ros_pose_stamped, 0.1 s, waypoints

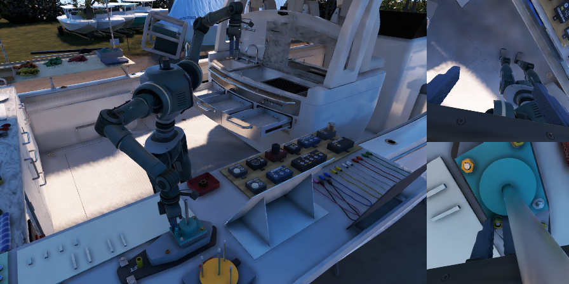R 324 -618 91, 0 0 -100, 63 -78 0, 14. L 312 276 536, 0 0 -100, 0 -100 0, 110. Base. Camera 689 -1257 865, -27 82 -51, 95 31 0
right_pose: {position: {x: 0.3243, y: -0.6182, z: 0.0910}, orientation: {x: 0.943, y: 0.334, z: 0.001, w: 0.001}}
right_gripper: {position: 0.0141}
left_pose: {position: {x: 0.3119, y: 0.2759, z: 0.5356}, orientation: {x: 1.000, y: 0.000, z: 0.000, w: 0.000}}
left_gripper: {position: 0.1100}
base: {forward: 0.0000, left: 0.0000, turn_left: 0.000}

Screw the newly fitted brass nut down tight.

right_pose: {position: {x: 0.3241, y: -0.6184, z: 0.0918}, orientation: {x: 0.984, y: 0.181, z: 0.001, w: 0.001}}
right_gripper: {position: 0.0093}
base: {forward: -0.0002, left: -0.0001, turn_left: 0.000}
